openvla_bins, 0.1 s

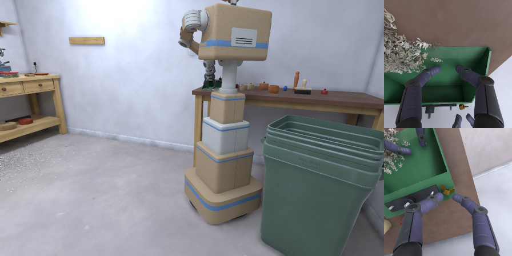R 170 -490 1939, -2 95 32, -71 -24 66, 18, tips 0 -18 146, 0 17 146. L 164 -360 1838, 14 67 73, -95 -12 29, 30, tips 0 23 146, 0 -23 147. Base. Camera 1116, 2 -95 -32

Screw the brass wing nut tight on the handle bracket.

128 128 128 129 87 115 42 128 128 128 128 128 128 128 128 128 128 128 128 63 128 128 128 128 128 128 128 128 128
